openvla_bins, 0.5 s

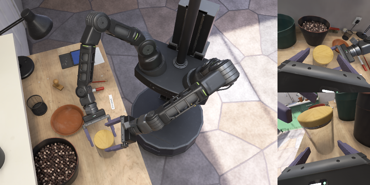R -178 234 1364, 35 93 12, -90 37 -22, 110. L -138 201 1230, -79 34 52, -5 -87 49, 110. Camera 1365, 1 -49 -87

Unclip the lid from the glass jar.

141 157 122 128 128 128 255 110 135 139 128 129 128 255
